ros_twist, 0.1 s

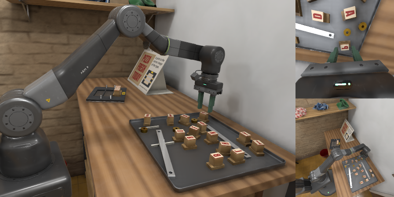R 741 -103 66, 0 0 -100, -12 99 0, 43. Base. Camera 78 -677 365, 51 80 -31, 85 -52 5

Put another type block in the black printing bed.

twist: {linear: {x: 0.004, y: -0.004, z: -0.076}, angular: {x: 0.00, y: 0.00, z: 0.00}}
gripper: {position: 0.043}
cmd_vel: {linear: {x: 0.000, y: 0.000}, angular: {z: 0.00}}
